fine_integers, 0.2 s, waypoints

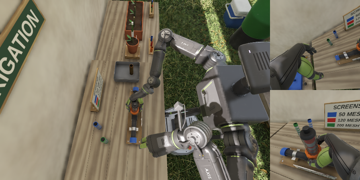R 496 -6 108, 6 69 -72, 100 -10 -1, 52, tips 16 13 124, 25 79 125, 7 81 125, -10 42 56, -22 41 51. L 419 218 362, 0 0 -100, -99 -17 0, 75, tips 15 -2 124, 24 -92 126, 6 -92 126, -10 -40 66, -21 -39 59. Base. Camera 504 276 983, -1 -44 -90, -100 1 1
49606,-560,10774,-18665,-16889,-7483,5190,1591,1325,12415,2470,7946,12527,712,8083,12536,-1027,4193,5639,-2181,4131,5103,41905,21812,36227,-24007,20235,60,7519,1478,-169,12448,2425,-9197,12562,604,-9179,12560,-976,-4032,6589,-2145,-3912,5939,0,0,0

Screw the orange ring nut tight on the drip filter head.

49587,-485,10770,-24927,-9764,-10184,3756,1626,3725,12026,2264,6527,12312,622,6636,12213,-1019,4333,5571,-2141,4133,5082,41841,21845,36270,-24034,20173,79,7595,1495,-163,12453,2423,-9216,12560,601,-9174,12565,-979,-4037,6571,-2115,-3919,5921,18,44,-3
